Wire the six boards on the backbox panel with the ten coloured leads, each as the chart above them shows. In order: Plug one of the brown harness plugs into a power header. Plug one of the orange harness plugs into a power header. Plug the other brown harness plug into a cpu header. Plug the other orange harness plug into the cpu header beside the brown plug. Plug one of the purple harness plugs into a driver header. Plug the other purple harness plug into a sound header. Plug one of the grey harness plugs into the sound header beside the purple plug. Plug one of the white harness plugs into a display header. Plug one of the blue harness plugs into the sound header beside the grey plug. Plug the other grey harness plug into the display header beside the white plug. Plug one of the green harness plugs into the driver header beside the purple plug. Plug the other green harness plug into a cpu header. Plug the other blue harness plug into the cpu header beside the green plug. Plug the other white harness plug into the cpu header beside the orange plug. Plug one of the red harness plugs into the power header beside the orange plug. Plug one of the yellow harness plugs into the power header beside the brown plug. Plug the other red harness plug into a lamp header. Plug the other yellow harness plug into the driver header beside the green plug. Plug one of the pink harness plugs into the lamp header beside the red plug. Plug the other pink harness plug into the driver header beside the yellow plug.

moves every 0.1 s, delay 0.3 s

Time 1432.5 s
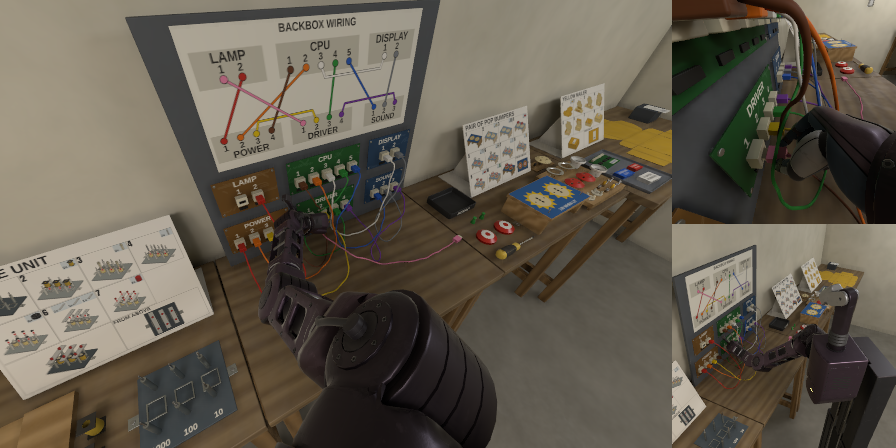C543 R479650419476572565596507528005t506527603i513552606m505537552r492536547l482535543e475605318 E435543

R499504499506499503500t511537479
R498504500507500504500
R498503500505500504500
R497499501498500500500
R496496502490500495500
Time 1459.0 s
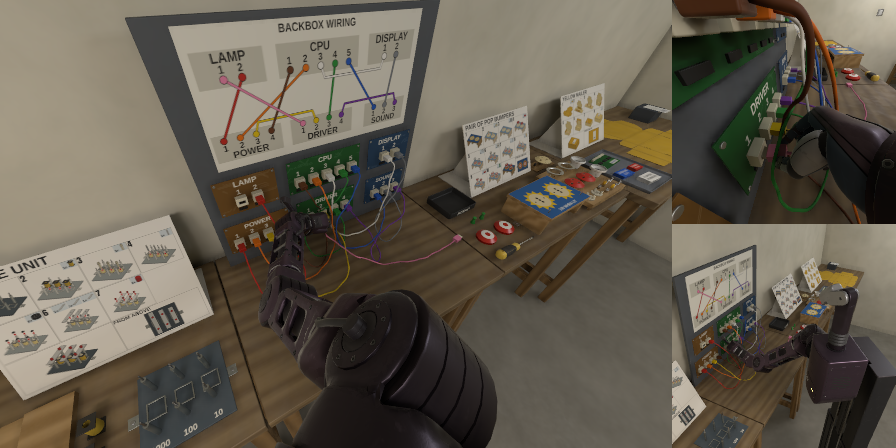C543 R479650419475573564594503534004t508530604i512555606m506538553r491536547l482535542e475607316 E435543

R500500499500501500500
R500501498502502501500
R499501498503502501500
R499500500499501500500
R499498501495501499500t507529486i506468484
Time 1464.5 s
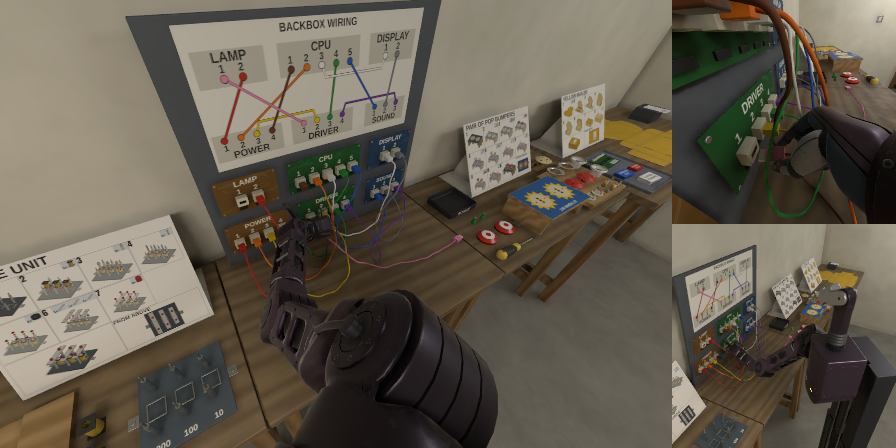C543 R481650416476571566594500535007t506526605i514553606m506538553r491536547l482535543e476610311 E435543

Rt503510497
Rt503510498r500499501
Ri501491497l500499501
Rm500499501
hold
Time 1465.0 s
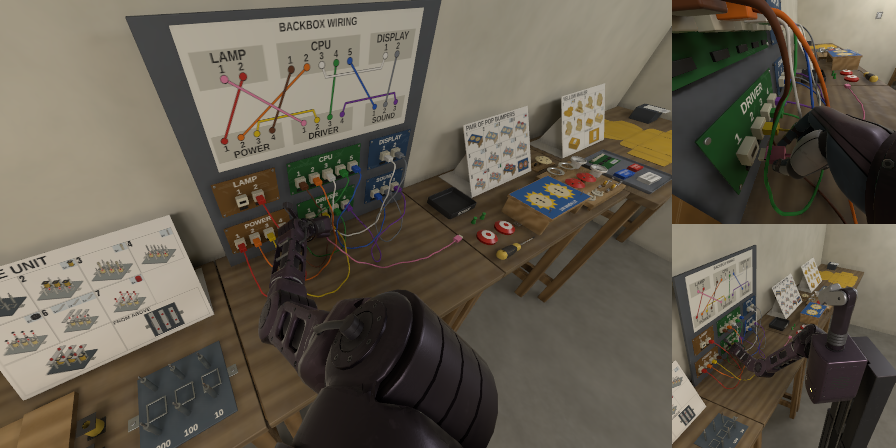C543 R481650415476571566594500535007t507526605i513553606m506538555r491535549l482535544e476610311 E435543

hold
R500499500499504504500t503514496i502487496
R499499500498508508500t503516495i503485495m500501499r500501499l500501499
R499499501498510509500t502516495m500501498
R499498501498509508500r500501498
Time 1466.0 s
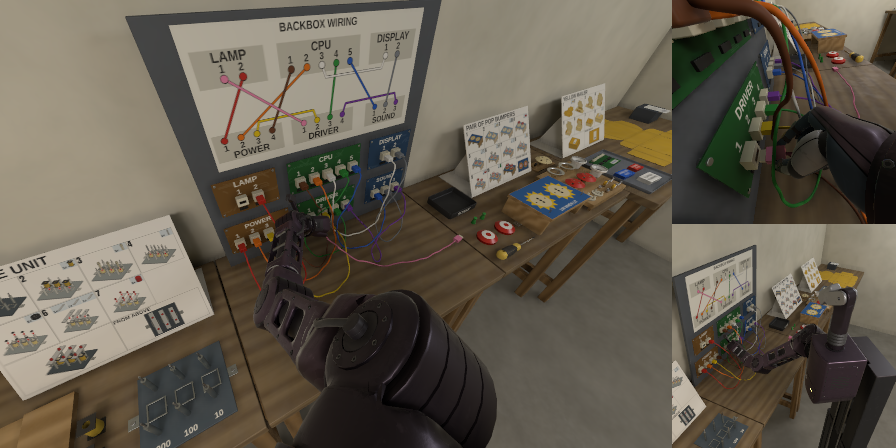C543 R481650416475571566597514521005t505527604i515553606m506537553r492536547l481535543e474606315 E435543

R501499498501496497500t505513497i500486496
R501499498502492494500
R502499498503489492500t505512497i500487496e503507493
R502499499503487492500
R501500498502488492500
R501499499502490493500t507512497i502488496
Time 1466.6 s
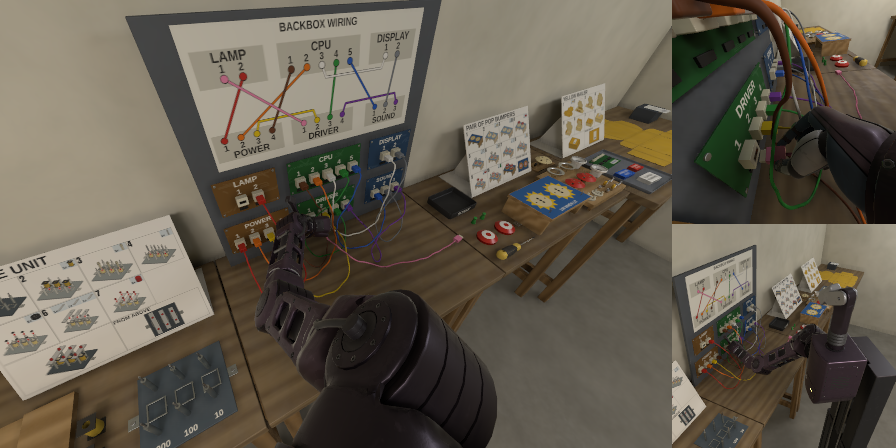C543 R481650416474571566596508528006t505526604i513553606m506537553r492536547l481535543e475608313 E435543

R501499499502494496500
hold
hold
R500499499500500500500
hold
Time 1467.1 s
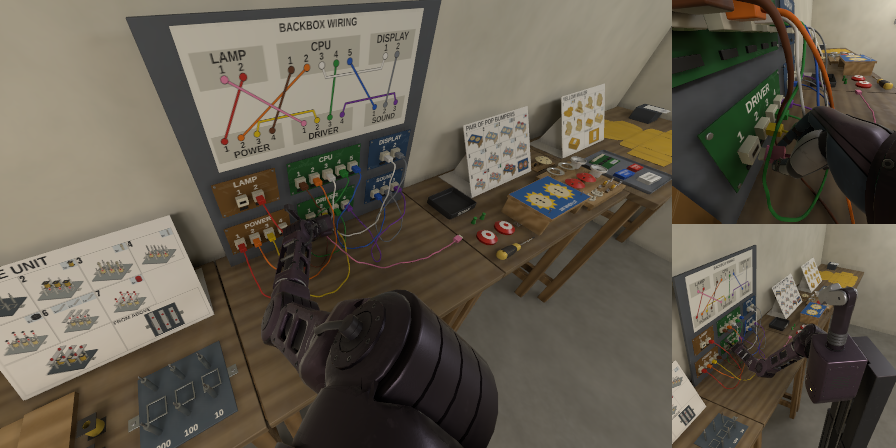C543 R481651416471572564590497544007t510525605i513553606m506537553r492536547l481535543e477611310 E435543

hold
R500499500
R500499501500500501500
R500499502499500501500
R499499502499500501500
R498499502
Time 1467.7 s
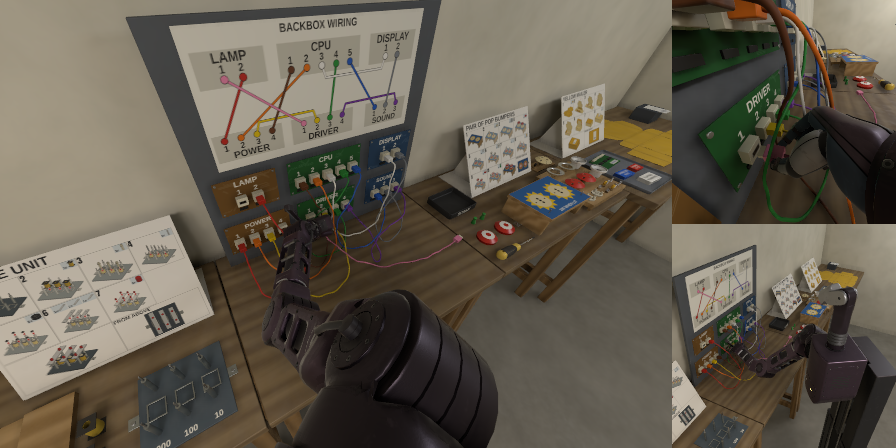C543 R481651417471572564590497544007t510525605i513553606m506537553r492536547l481535543e477611311 E435543

R498498501
R499498501499500500500
R498498502499500499500t504514496m500500501
R498500501502500499500
R497501500504500500500t504515496i502485496
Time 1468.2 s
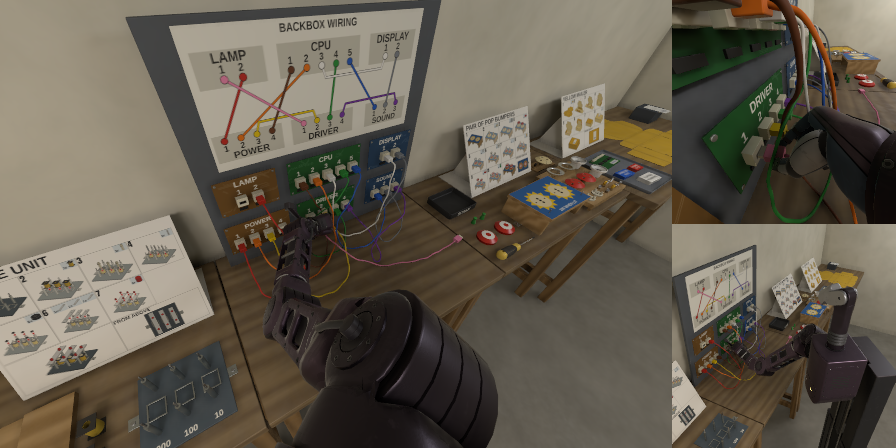C543 R481650418471572563590498544007t510526605i513553606m506537553r492536547l481535543e477609313 E435543

R497501500502500499500t505517495i503483495
R497499501499500497500t505518494i503481493m500501499
R497499501501500497500t505520493i503480492
R496501500504500499500t505521492i503478491
R496501500
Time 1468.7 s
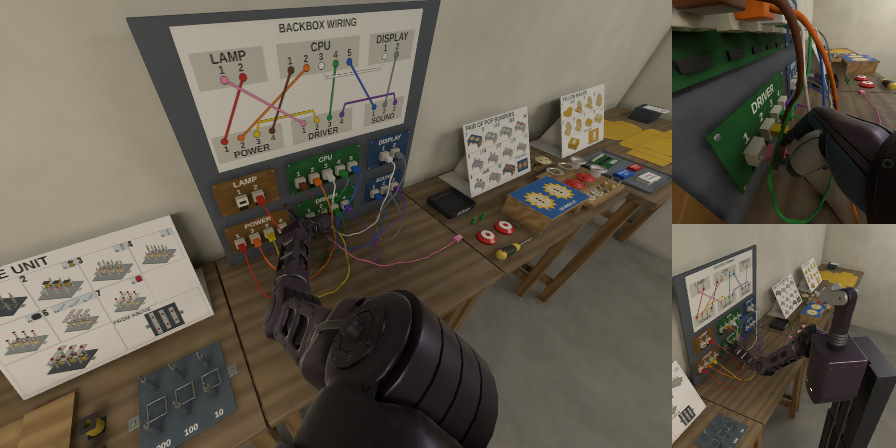C543 R480650418473572564590495544006t509527605i513553606m506538553r492536547l481535543e477609314 E435543

R496500501500499499500t505521493
R497499501
R497499501499500499500
hold
hold
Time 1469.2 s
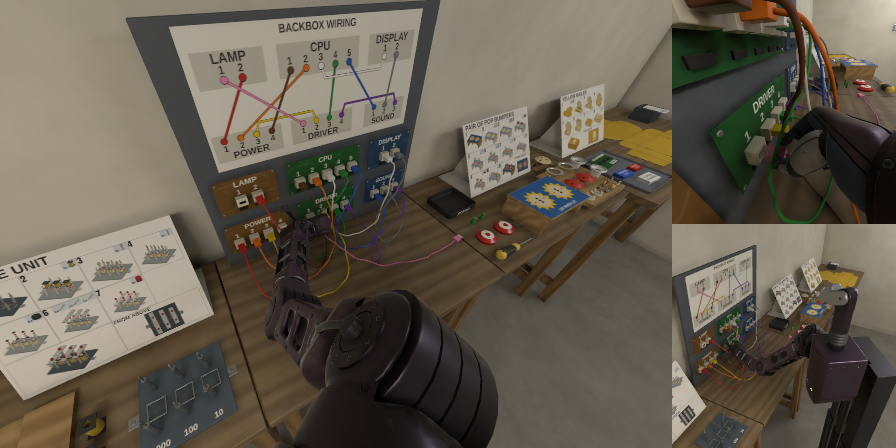C543 R480651419474571565590493544006t509527604i513554606m506538552r492536547l481535543e477610313 E435543

R497499501499499500500
R496499500497499500500
R496500500500500502500
R497502499504500504500
R497501499501499501500
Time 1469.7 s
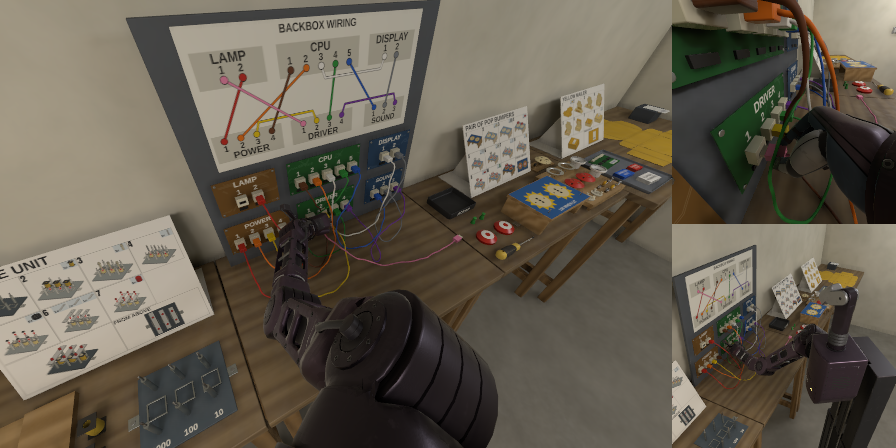C543 R479650418474573564590493544006t510527605i513554606m506538552r492536547l481535543e477609314 E435543

R496499500496499498500
R496499501498500499500
R496500500502500501500
hold
hold
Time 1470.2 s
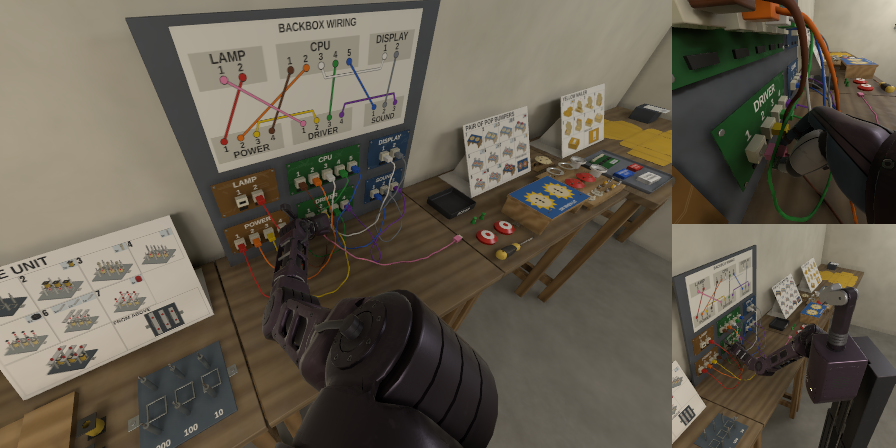C543 R479650418474573563590495544006t510528605i512554606m506538552r492536547l481535543e477609313 E435543

hold
R499500499500500501500
R500500499499501503500
R501500498497502505500
R502499496497503506500
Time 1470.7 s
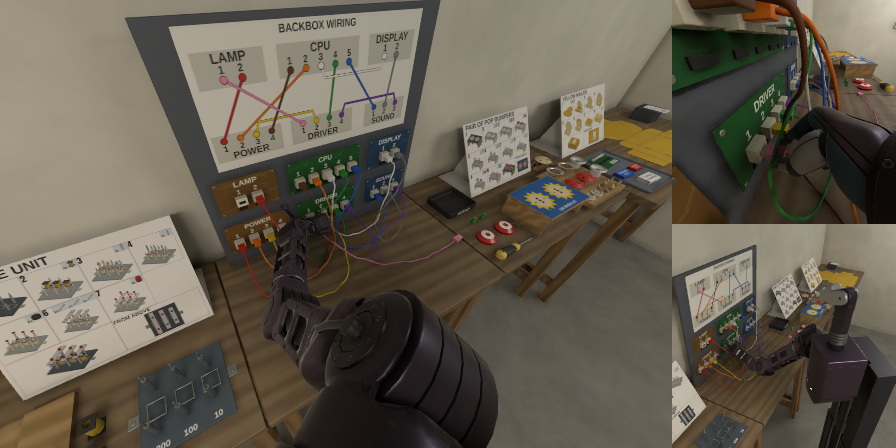C543 R479650418473572564590495543006t510528605i513554606m506538552r492536547l481535543e477610313 E435543

R503500495497503505500
R503499496497503505500t503515495i502483494
R502499497498502504500t503511497i502487497
R501499497499501503500
Rm500499501
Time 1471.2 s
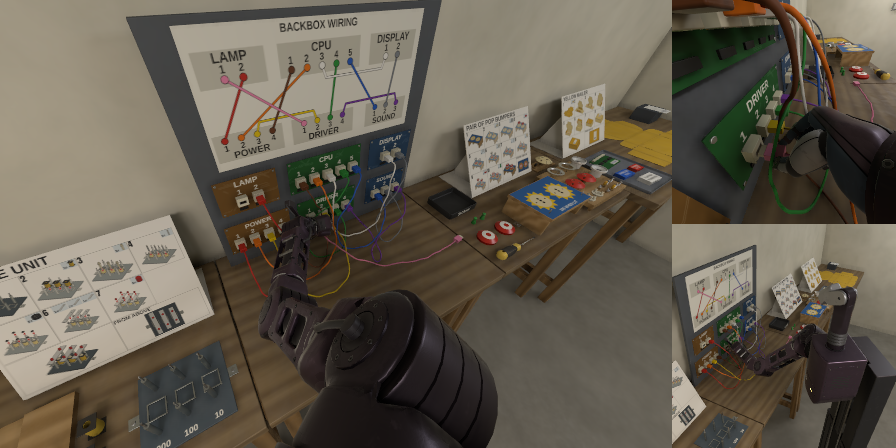C543 R481651416469572562592506539006t511527605i512554606m506538552r492536547l481535543e476609312 E435543

hold
hold
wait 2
R499499499500503496500
R498499500500505493500
R498499501500504495500
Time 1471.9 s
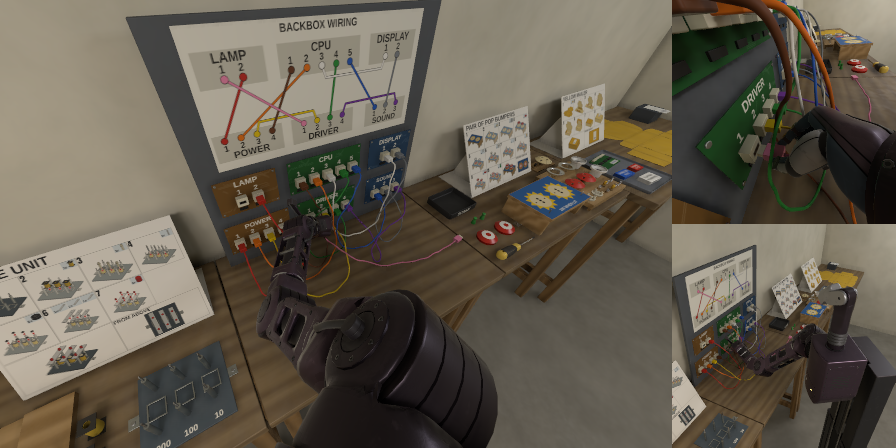C543 R481651416468572562592509538007t512526605i513554607m506537553r492536547l481535543e475609312 E435543

R499499501
R499498501
R498498501
R498498501499500499500
R499499501
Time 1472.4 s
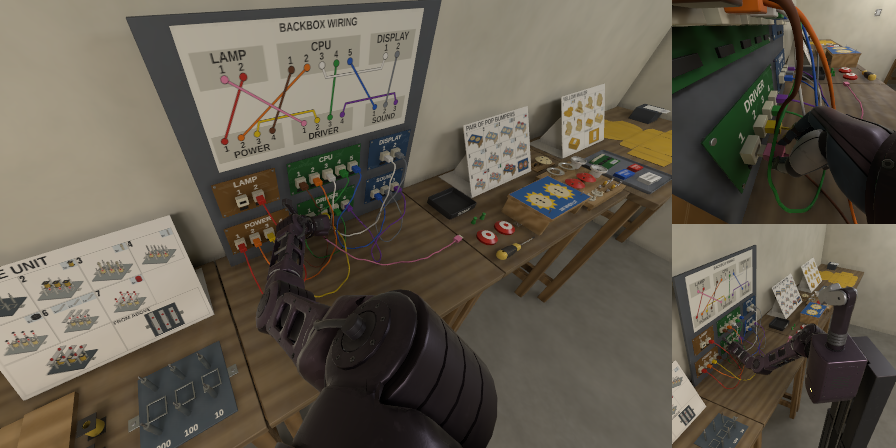C543 R480651417476574563594503533007t512526605i513554607m506537553r492536547l481535543e475607314 E435543

R499500501502500500500t503514496i502485495
R498501500504500501500t503516495i502483494
R498500501501499500500t503518494i502481493
R498499502497499499500t504519494i503480493m500501499
R498499501497500500500t504521493i504478492
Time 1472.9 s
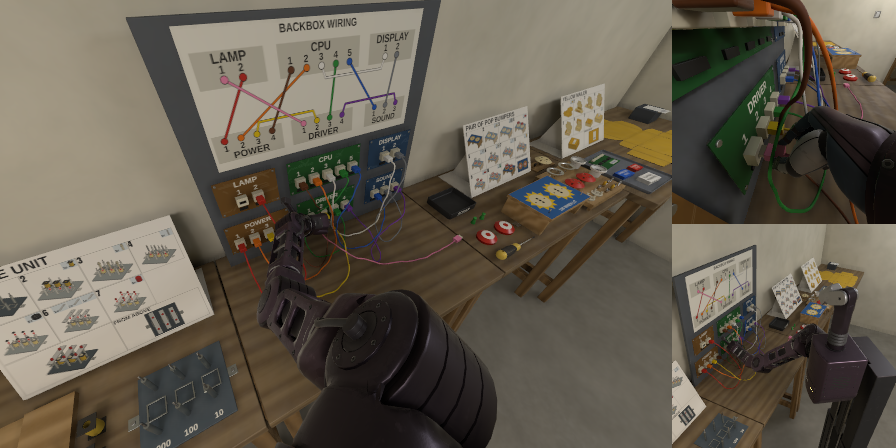C543 R480651418477574564594502533006t511527605i513554607m506537553r492536547l481535543e475607315 E435543

R498500501500500501500t505522492i504477491
R498501501502500501500
hold
hold
hold
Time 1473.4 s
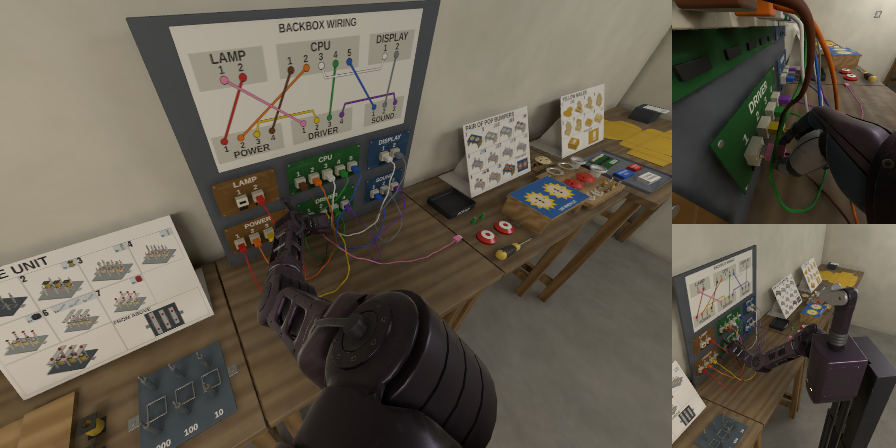C543 R479650418476574563594502533006t509528605i516554607m506538552r492536547l481535543e475606317 E435543

R497500501501499501500
R497501500502499502500
R496500501499500501500
R495498501495500500500
R496499501498499501500
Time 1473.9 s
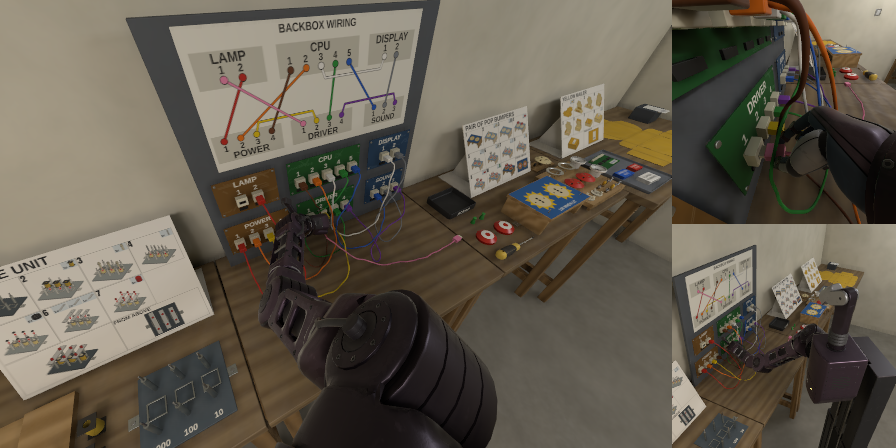C543 R480651418475573564594503533005t510528605i517554607m506538552r492536547l481535543e475607316 E435543

R496501501503499503500
R496501501501499501500
R495499501497499499500
R495499502498499499500
R496501501502500501500
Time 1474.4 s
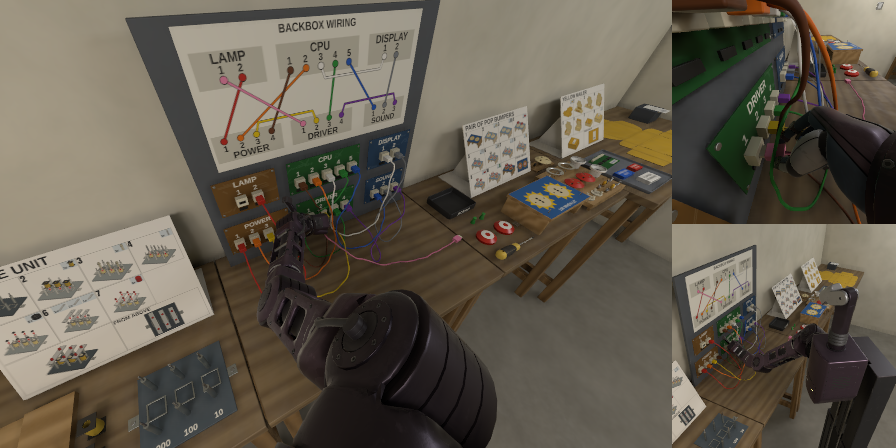C543 R479651418474574562594506533005t510528604i517554607m506538552r492536547l481535543e475606317 E435543

hold
R496501501501499501500
hold
hold
R496500500501499500500
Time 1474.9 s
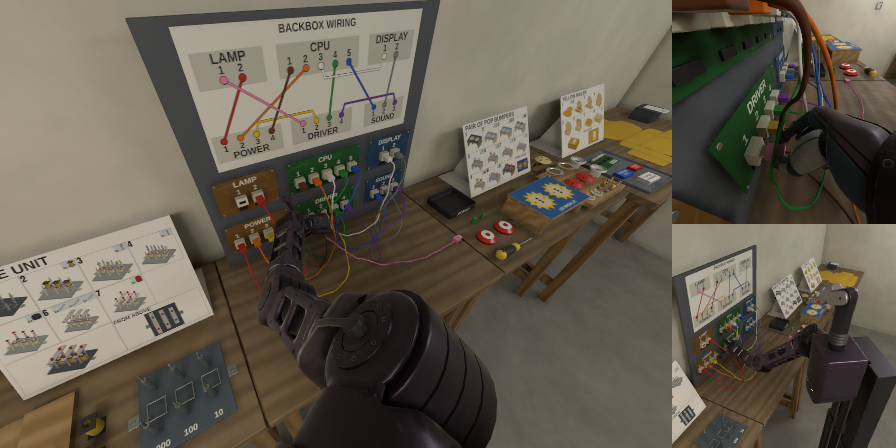C543 R479651418474574562594506532005t509529604i517554607m506538552r492536547l481535543e475606317 E435543

R497501499502499500500
R498501498502499499500
R499500498
R499500498502500500500
R499500498502500501500
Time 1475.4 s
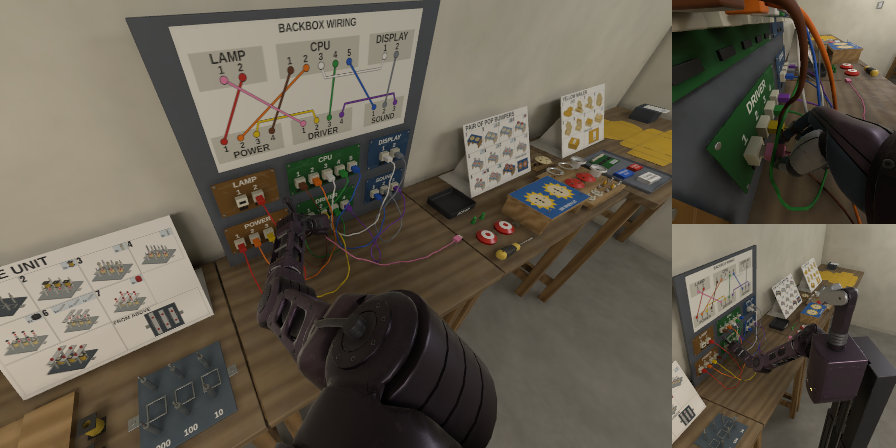C543 R480651418474573563594505533005t510528605i517554607m506538552r492536547l481535543e475607315 E435543

R498499498499499500500
R498498499497499498500
R498499499500500499500
R498501499503500500500
R497500499501499500500
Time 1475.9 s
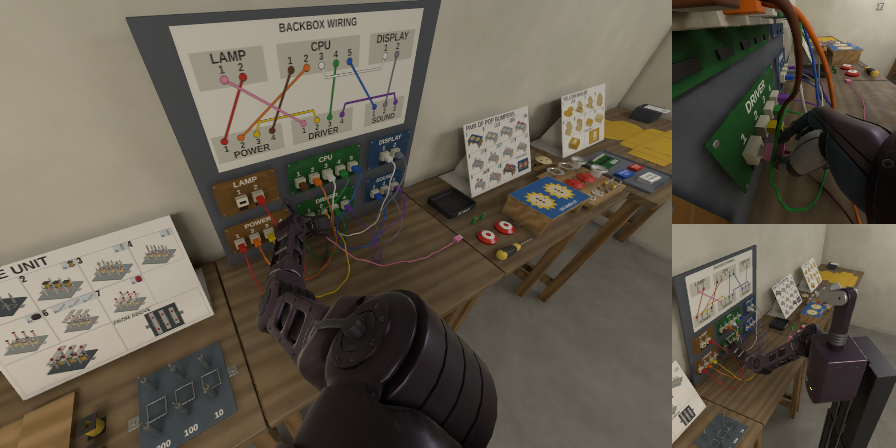C543 R480651417475573563594504533005t510528605i518554607m506538552r492536547l481535543e475607315 E435543

R497498500497499499500
R498499500498500500500
R498500500501500501500
hold
R497500499
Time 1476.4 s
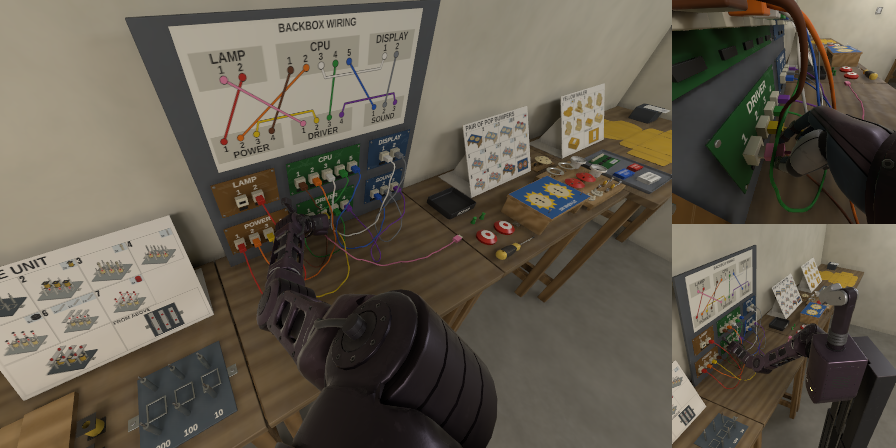C543 R480650417475574563594504533005t509529604i518554607m506538552r492536547l481535543e475606315 E435543

hold
hold
R499500498
R500500497
R500500496
